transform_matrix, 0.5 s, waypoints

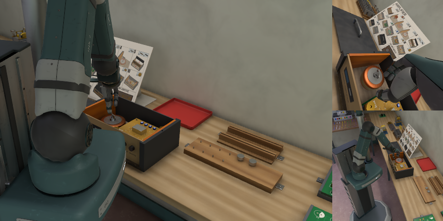R 3 489 152, 2 1 -100, -11 99 1, 37, tips 15 20 124, 21 72 126, 4 73 125. Base. Camera 334 -535 722, -11 87 -48, 99 16 5
matrix: -0.994 -0.107 0.015 0.003 -0.107 0.994 0.013 0.489 -0.016 0.011 -1.000 0.152; gripper: 0.037; thumb: 0.015 0.020 0.124; index: 0.021 0.072 0.126; middle: 0.004 0.073 0.125
base: 0.000 0.000 0.000

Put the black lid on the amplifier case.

matrix: -0.994 -0.110 0.008 -0.015 -0.110 0.994 0.011 0.489 -0.009 0.010 -1.000 0.152; gripper: 0.034; thumb: 0.015 0.023 0.124; middle: 0.004 0.072 0.125
base: 0.000 0.000 -0.001
